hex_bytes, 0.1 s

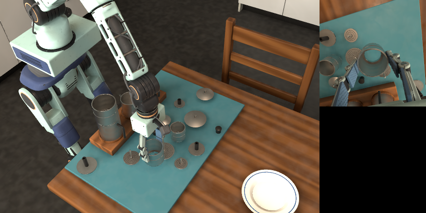R -86 969 706, 1 100 -1, -58 0 -81, 69. Base. Camera 1090, -5 74 68, 100 7 0

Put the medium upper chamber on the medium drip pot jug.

72F76D76880080080090C800800800
